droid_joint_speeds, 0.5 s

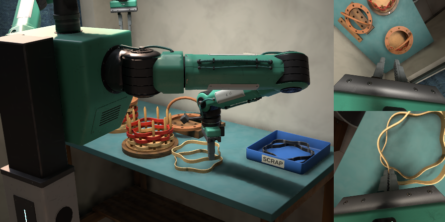R joints 88 56 -119 125 -110 66 -58, 427 -257 55, 0 0 -100, 75 66 0, 2. L joints 122 40 -110 80 114 -96 70, 653 288 442, 0 -1 -100, -55 83 -1, 24. Torso joints 680. Base. Camera -890 -1016 746, 77 55 -32, 57 -82 -4

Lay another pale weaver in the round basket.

[0.32, -0.13, 0.26, 0.18, 0.46, 0.32, 0.58, 1.00, 0.00, 0.00, 0.00, -0.01, 0.00, 0.00, 0.00, 0.78, -0.002, 0.000, 0.000, 0.000]
